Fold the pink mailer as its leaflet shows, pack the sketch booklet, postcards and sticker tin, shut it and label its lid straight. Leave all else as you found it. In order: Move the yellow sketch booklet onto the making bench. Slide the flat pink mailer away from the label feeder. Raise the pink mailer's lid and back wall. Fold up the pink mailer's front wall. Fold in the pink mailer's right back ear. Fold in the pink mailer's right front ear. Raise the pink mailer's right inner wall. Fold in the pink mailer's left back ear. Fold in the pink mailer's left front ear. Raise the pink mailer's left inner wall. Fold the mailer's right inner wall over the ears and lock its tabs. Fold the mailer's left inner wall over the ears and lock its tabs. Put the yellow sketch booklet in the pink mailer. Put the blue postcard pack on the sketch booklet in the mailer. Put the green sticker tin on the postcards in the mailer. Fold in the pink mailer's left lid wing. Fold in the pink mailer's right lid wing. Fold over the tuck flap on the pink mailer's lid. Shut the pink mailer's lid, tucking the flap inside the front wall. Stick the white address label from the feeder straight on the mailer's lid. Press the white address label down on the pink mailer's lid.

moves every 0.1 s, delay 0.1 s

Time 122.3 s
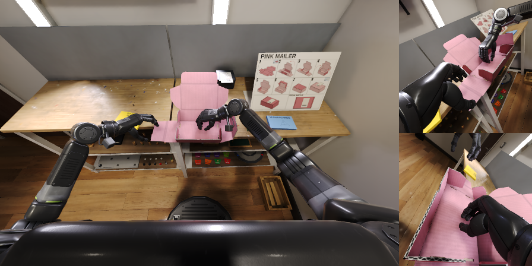C556 R506639354481598505405481523012t515533624i521560625m504560625r488561622l472563609e582605287 L445619335544589513447538424067t515494624i521413626m504412626r487412622l472410609e390608240 E500554

L491512493518504492500t500508500i500492500m500492500r500492500l500493498
L496507493515503494500l499494498
Ll500496498
hold
L501500502500500500500
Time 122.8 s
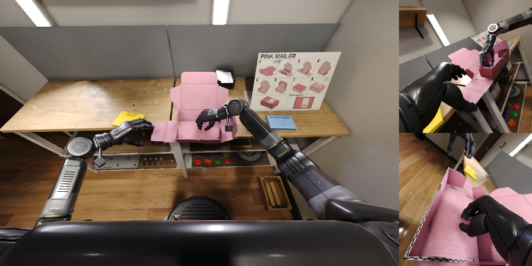C556 R506639354481598505405481523011t515534624i521560625m504560625r488561622l472563609e582605287 L440624332555578530448561440085t515503624i522403626m504404626r487403622l472404606e397614230 E500554

hold
hold
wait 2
L502501501
hold
hold
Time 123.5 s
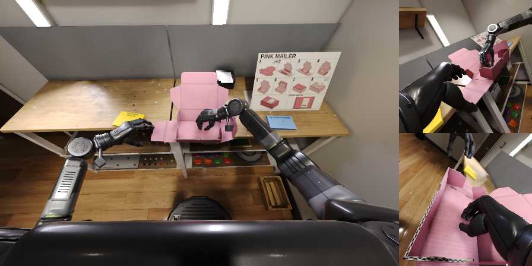C556 R506639354481598505405481523012t515533624i521560625m504560625r488561622l472563609e582605287 L440624332555577531448561440086t515504624i522403626m504403626r487403622l473405607e397614230 E500554

L501500502
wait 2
L509500500507498499500
Rt499492501 L518501498515496498500
L523505498519495497500
L521510500518496496500
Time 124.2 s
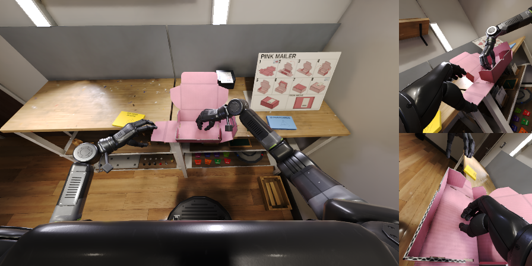C556 R506639354481598505405481523012t515533624i521560625m504560625r488561622l472563609e582605287 L444624332556573539450567445086t515504624i522403626m504403626r487403622l473405607e403617227 E500554

L514518503513498496500
L508525505508499497500
Rt499491503 L503533508504499498500
L501536512502500498500
L500527520
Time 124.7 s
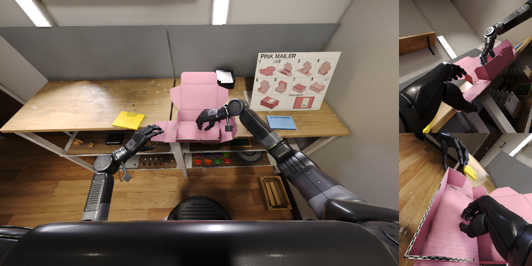C556 R506639354481598505405481523011t515534624i521560625m504560625r488561622l472563609e582605287 L450635334558559556457580459086t515504624i522403626m504403626r487403622l473405607e419624224 E500554

L500514526500500500500
L500504526
L501499520
Rt498492502 L501487512499500501500
L502476505498500502500
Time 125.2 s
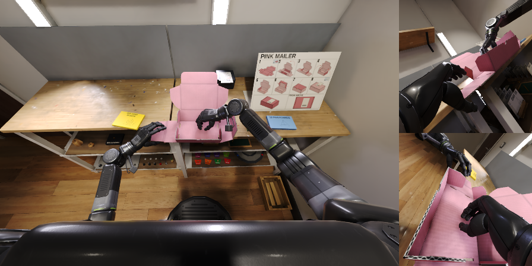C556 R506639354481598505405481523011t515534624i521560625m504560625r488561622l472563609e582605287 L450640344558559556458581459086t515504624i522403626m504403626r487403622l473405607e422626235 E500554

L505469503496500504500
L509470504494500506500
L515472505492500508500t500499500
Rt499491502 L519474506491500509500
L522475505492500508500
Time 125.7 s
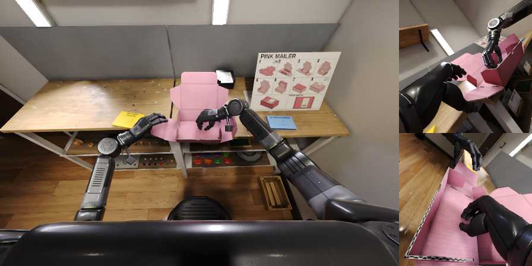C556 R506639354481598505405481523011t515534624i521560625m504560625r488561622l472563609e582605287 L455626345552569550450572452087t515505624i522403626m504403626r487403622l473405607e414623236 E500554

L524476505494500506500
L526478504t500497501
L527479503498500501500
L529483502t499497501
L531487501
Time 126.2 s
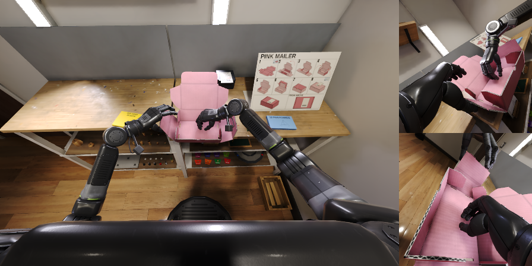C556 R506639354481598505405481523011t515534624i521560625m504560625r488561622l472563609e582605287 L467615346546577545445564447087t515505624i522403626m504403626r487403622l473405607e410621244 E500554

L530491501t500496501
Rt498490502 L524496501t501496500
L500500499
L476503494t502497500
L465504482e476494472
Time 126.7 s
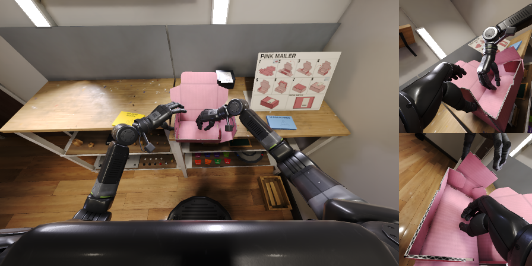C556 R506639354481598505405480523011t515534624i521560625m504560625r488561622l472563609e582605286 L475612345546577545445564447083t514501624i522403626m504403626r487403622l473405607e415623248 E500554

L471503472t502503501i499497500m500497500r500497500l499495498
L485501480499499500500t502505500i499496499m500496499r500496500l499494497
L496498495497498501500t500504500i500498500m500498500r500498500l499496498
L502495507494496501500t499507498i500495499m500495500r500495500l499495497
Rt500490501 L504494511491494501500t499504499i500497500m500497500r500497500l499496498
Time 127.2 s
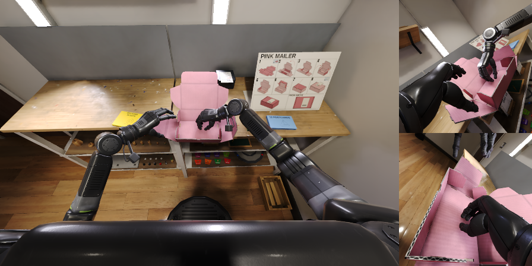C556 R506639354481598506405481523011t514534624i521560625m504560625r488561622l472563609e582605287 L465612337545578544446563444091t516505625i521400625m504400625r487399622l473403606e407620237 E500554

L503493512488492500500t499508498i500494498m500492499r500493499l499491495
L501492513486490500500t500502500i500499500m500498500r500499500l499496498
Rt499490502 L500492514485489499500t500506497i500495497m500494498r500494498l499492495
L499494515483488499500t500503499i500497499m500497499r500497499l500497498
Rt499491503 L499497515482488498500t500509495i500491495m500491495r500491495l500492494
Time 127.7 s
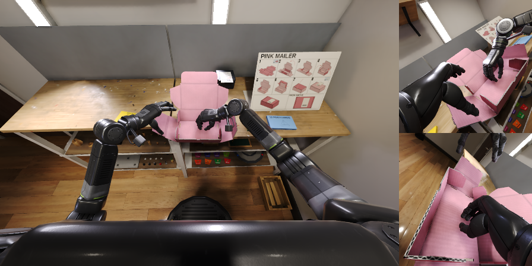C556 R506639354481598505405481523012t515533623i521560625m504560625r488561622l472563609e582605286 L466609342539586532456548424096t515513622i521394623m504392624r487392621l472395602e412621248 E500554

L498498515483489497500t500503498i500497498m500497498r500497498l500496497
L498501514484490495500t500507496i500494496m500493496r500493495l500492494
L497503512484490495500t500507496i500492495m500493496r500493496l500493494
L496507511485490494500i500490494m500494496e512499515
L496510510485491493500i500492495l499496497e512500511
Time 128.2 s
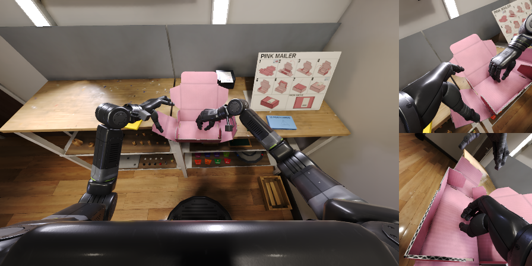C556 R506639354481598505405480523011t515534624i521560625m504560625r488561622l472563609e582605286 L465609348541590513475525406096t515523617i521387621m504382619r487382615l473388597e417620261 E500554

L496514511485491491500t500501499i500494496
L497516512486490490500i500495496
L500517513487490488500i501495496l500498498
L504516513487491487500i501495496l500499499
L507513513489492487500i501495496e508500505
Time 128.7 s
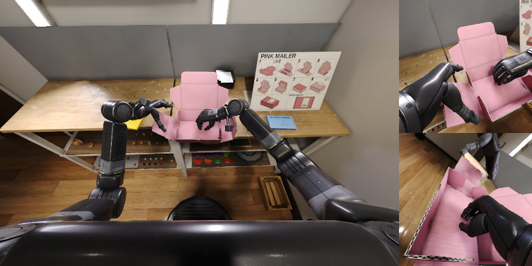C556 R506639354481598505405481523011t515534624i521560625m504560625r488561622l472563609e582605286 L464616353556583499494503400096t515525616i521383619m504381617r487380614l472385594e424621265 E500554

L510511512491492488500i500495496e501499504
L510508511493493490500i500496496e502499503
Rt498491502 L509505509494495491500i500496496
L506502506i500496497
L502501503499499498500i500496497
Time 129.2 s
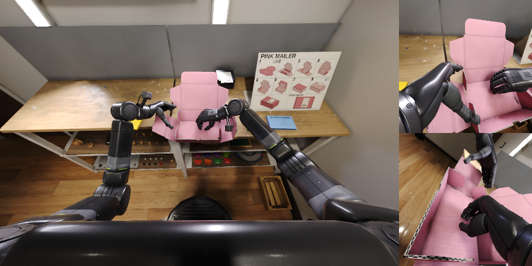C556 R506639354481598505405481523011t515534624i521560625m504560625r488561622l472563609e582605286 L469620357570571495504490401096t515525616i521382618m504381617r487380614l472385594e427621267 E500554

Li500496497
Li500496497
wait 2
Rt498490503
L499500500
hold
Rt498490502
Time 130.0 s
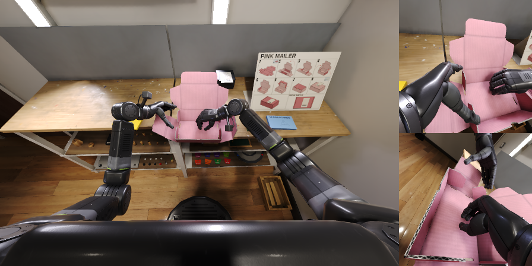C556 R506639354481598505405480523011t515534625i521560625m504560625r488561622l472563609e582605286 L470620357571570495505489401096t515525616i521382618m504381617r487380614l472385594e427621267 E500554

hold
hold
hold
Rt498489501
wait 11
Rt498490502
hold
hold
hold
hold
hold
hold
hold
hold
hold
hold
Rt498491502
hold
L502507504e497500499
L505517507e493499498
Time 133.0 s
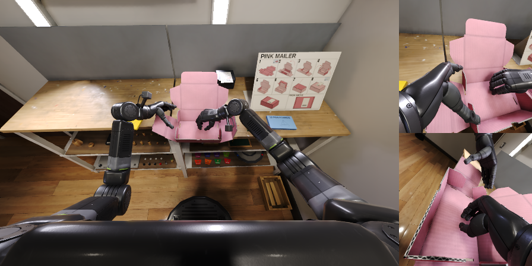C556 R506639354481598505405480523011t515534624i521560625m504560625r488561622l472563609e582605286 L470620357571570496505489401096t515525616i521382618m504381617r487380614l472385594e427621267 E500554

L509520506e494500497
L512514500
L511505493
L507499486i501497497
L504497481i501498497
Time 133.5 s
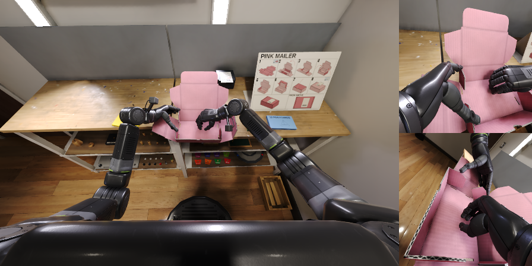C556 R506639354481598505405481523011t515534624i521560625m504560625r488561622l472563609e582605286 L474626357571570496505489401096t515525616i521380618m504381617r487380614l472385594e426621265 E500554

L501498479
L500501478500500500500i500498495
L500505478502499500500i499502497
L503508482505496500500
L505510488508492501500t500499500i499502499r500502501l500501501e507508468
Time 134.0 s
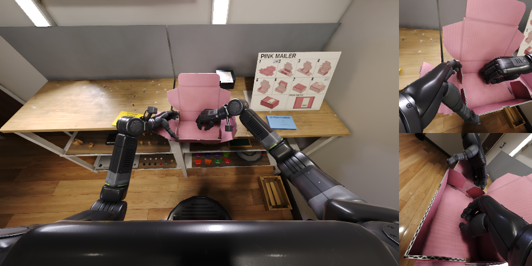C556 R506639354481598505405480523011t515534624i521560625m504560625r488561622l472563609e582605286 L475626347571570497505491401096t515525616i522378613m504381617r487380614l472385594e425624255 E500554

Rt498491503 L506510496511490502500t500496502i499502503m500504503r500504502l500502502e505506469
L506509501513489502500i499505506e503504472
L505508504512490501500t500496502m500505503r500504503l500503502e504503478
Rt499490502 L504507504508492501500i499506504m500504502e504502485
L502506505505494501500t500501500i499505504e504501491
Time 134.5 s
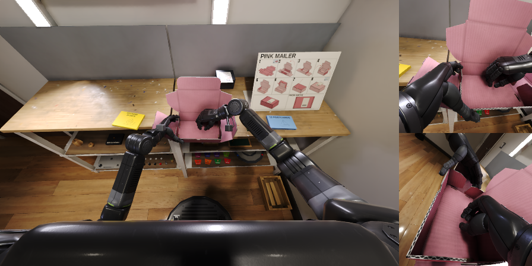C556 R506639354481598506405480523011t514534625i521560625m504560625r488561622l472563609e582605287 L477630345568570524523512403096t516522617i522382617m504385620r487385617l472388597e427627241 E500554

Rt499489501 L502505504504495501500t500498501i499503501m500501500r500504502l499503502e504501493
L502506504503496500500t500496501e503501494
L503506503502497500500t500494502i499504501m500503501r500505502l500504503e501500496
Rt499489502 L502506504501498500500t500495502e499499498
L501505504501498500500e496499500
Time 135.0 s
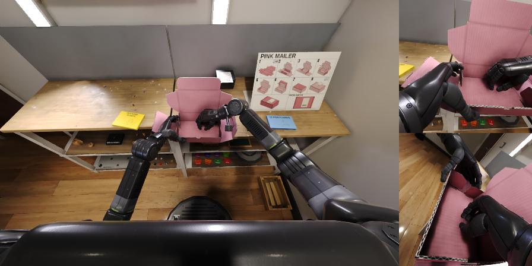C556 R506639354481598505405480523011t515534624i521560625m504560625r488561622l472563609e582605287 L478631346565568534530519406096t515518619i523385618m504388621r487390620l472392600e429628237 E500554

hold
Lt500498501i498503502r500501501l500501501
Lm500500501
Rt500489502 Lt500498501m500501501
Lt500496501i497505502m500502501r500501501l500502501
